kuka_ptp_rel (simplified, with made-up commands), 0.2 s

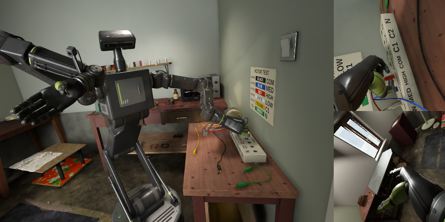R joints -21 133 29 139 -119 110 47, 409 -401 402, 89 -44 -13, -46 -84 -28, 96, tips 15 -12 123, 21 106 124, 4 106 125, -13 107 122, -28 104 102. L joints 68 53 -96 102 8 -78 38, 544 374 52, 17 79 -58, -97 24 4, 10, tips 18 -28 108, 18 -62 107, 6 -45 63, -10 -42 56, -22 -41 51. Torso joints 400. Base. Camera 908 -408 449, -76 60 -27, 64 76 -13

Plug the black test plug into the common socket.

L: PTP_REL {A1 0.31, A2 -2.38, A3 1.03, A4 1.85, A5 1.42, A6 -4.22, A7 1.89}
L: GRIP(12.4)
L: SET_thumb({thumb_x 0.0, thumb_y -1.3, thumb_z -0.5})
L: SET_middle({middle_x 0.0, middle_y 0.7, middle_z 5.3})
L: SET_ring({ring_x 0.1, ring_y 1.1, ring_z 4.1})
L: SET_little({little_x 0.0, little_y 0.1, little_z 1.6})
